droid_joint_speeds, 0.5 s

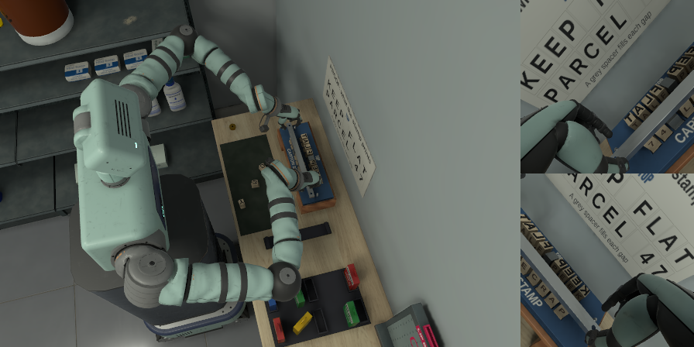R joints 73 29 -73 99 62 -97 112, 510 9 126, 6 1 -100, 100 8 6, 18, tips 13 18 105, 13 61 106, 5 36 62. L joints 61 69 -71 113 55 -69 93, 519 248 117, 7 1 -100, -100 1 -7, 19, tips 13 -17 104, 13 -61 106, 5 -36 62. Torso joints 281. Base. Camera 280 -512 1321, 7 45 -89, 97 -24 -4

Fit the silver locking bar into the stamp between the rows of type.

[0.01, -0.14, -0.01, -0.15, -0.01, -0.09, 0.12, 0.78, 0.000, 0.000, 0.000, 0.000, 0.000, 0.000, 0.000, 0.000, 0.000, 0.00, 0.00, 0.00, 0.00, 0.00, 0.00, 0.00, 0.77, 0.000, 0.000, 0.000, 0.000, 0.000, 0.000, 0.000, 0.000, 0.000, 0.000, 0.000, 0.000, 0.000]
